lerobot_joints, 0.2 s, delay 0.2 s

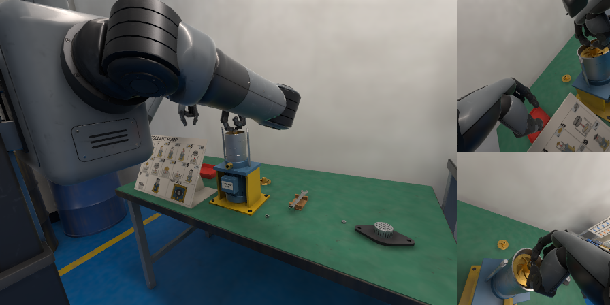R joints 64 27 -62 104 33 -111 101, 572 11 306, 0 -1 -100, 88 -47 1, 0, tips 18 34 107, 25 58 109, 6 44 72, -13 40 64. L joints 25 18 3 122 25 -107 3, 553 254 340, 1 1 -100, -97 26 0, 12, tips 17 -27 124, 25 -66 125, 6 -44 75, -13 -40 66. Torso joints 683. Base. Camera -95 -498 456, 74 61 -27, 62 -78 -8
{"right_j1.pos": 64.3, "right_j2.pos": 26.7, "right_j3.pos": -62.0, "right_j4.pos": 103.6, "right_j5.pos": 33.4, "right_j6.pos": -110.7, "right_j7.pos": 100.8, "right_grip.pos": 0, "right_thumb_x.pos": 17.6, "right_thumb_y.pos": 34.1, "right_thumb_z.pos": 107.1, "right_index_x.pos": 24.9, "right_index_y.pos": 58.0, "right_index_z.pos": 108.6, "right_middle_x.pos": 5.6, "right_middle_y.pos": 43.7, "right_middle_z.pos": 71.8, "right_ring_x.pos": -13.2, "right_ring_y.pos": 40.4, "right_ring_z.pos": 63.7, "left_j1.pos": 24.6, "left_j2.pos": 17.9, "left_j3.pos": 3.2, "left_j4.pos": 122.2, "left_j5.pos": 24.8, "left_j6.pos": -107.2, "left_j7.pos": 2.9, "left_grip.pos": 12, "left_thumb_x.pos": 16.6, "left_thumb_y.pos": -26.6, "left_thumb_z.pos": 123.7, "left_index_x.pos": 25.3, "left_index_y.pos": -66.5, "left_index_z.pos": 125.2, "left_middle_x.pos": 5.6, "left_middle_y.pos": -43.6, "left_middle_z.pos": 74.5, "left_ring_x.pos": -13.1, "left_ring_y.pos": -40.4, "left_ring_z.pos": 66.3, "t1.pos": 683.1, "forward.pos": 0.0, "left.pos": 0.0, "turn_left.pos": 0.0}

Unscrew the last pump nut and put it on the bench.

{"right_j1.pos": 60.9, "right_j2.pos": 41.4, "right_j3.pos": -60.0, "right_j4.pos": 112.6, "right_j5.pos": 42.3, "right_j6.pos": -79.1, "right_j7.pos": 60.2, "right_grip.pos": 0, "right_thumb_x.pos": 17.6, "right_thumb_y.pos": 39.5, "right_thumb_z.pos": 105.1, "right_index_x.pos": 24.4, "right_index_y.pos": 53.4, "right_index_z.pos": 106.7, "right_middle_x.pos": 5.6, "right_middle_y.pos": 43.7, "right_middle_z.pos": 66.8, "right_ring_x.pos": -13.2, "right_ring_y.pos": 40.4, "right_ring_z.pos": 60.2, "left_j1.pos": 24.6, "left_j2.pos": 18.0, "left_j3.pos": 3.3, "left_j4.pos": 121.9, "left_j5.pos": 24.9, "left_j6.pos": -107.0, "left_j7.pos": 2.8, "left_grip.pos": 12, "left_thumb_x.pos": 16.6, "left_thumb_y.pos": -27.0, "left_thumb_z.pos": 123.2, "left_index_x.pos": 25.3, "left_index_y.pos": -66.1, "left_index_z.pos": 125.5, "left_middle_x.pos": 5.6, "left_middle_y.pos": -44.1, "left_middle_z.pos": 73.9, "left_ring_x.pos": -13.2, "left_ring_y.pos": -40.4, "left_ring_z.pos": 66.4, "t1.pos": 683.1, "forward.pos": 0.0, "left.pos": 0.0, "turn_left.pos": 0.0}
